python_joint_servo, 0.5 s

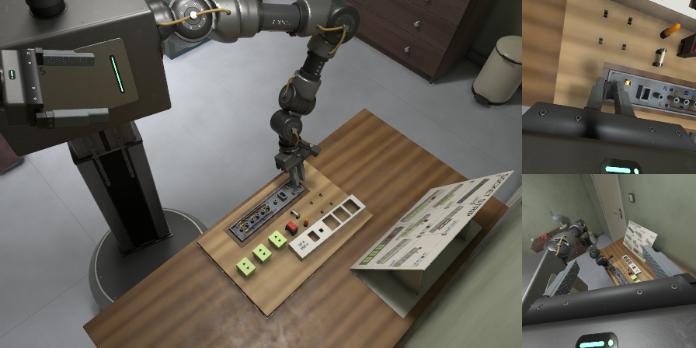R joints 103 32 -48 143 -50 -1 -37, 311 23 692, 7 95 -29, 99 -10 -8, 110. L joints 42 81 -121 117 12 -41 -77, 249 505 60, 36 11 -93, 29 -96 0, 19. Torso joints 885. Camera 862 21 1157, -51 29 -81, 45 89 3
right.servo_j([1.794, 0.560, -0.833, 2.492, -0.872, -0.012, -0.652])
right.gripper.move(0.110)
left.servo_j([0.741, 1.421, -2.110, 2.038, 0.203, -0.709, -1.336])
left.gripper.move(0.019)
torso.move(0.885)

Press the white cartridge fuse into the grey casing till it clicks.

right.servo_j([1.793, 0.560, -0.834, 2.491, -0.872, -0.012, -0.653])
left.servo_j([0.844, 1.337, -2.007, 2.089, -0.042, -0.843, -1.183])
